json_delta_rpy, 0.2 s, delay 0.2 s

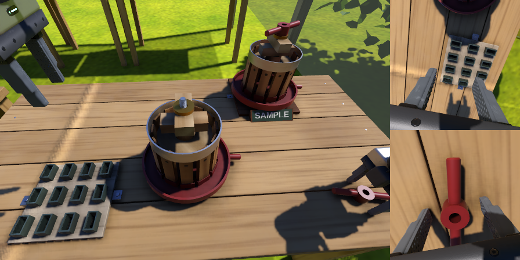R 273 -432 17, -1 0 -100, -100 -3 1, 70. L 380 220 286, 0 0 -100, -100 0 0, 53. Base. Head -3 49. Camera 118 -5 466, 65 -4 -76, -6 -100 0

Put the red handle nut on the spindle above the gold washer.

{"right": {"grip": 0.29}}
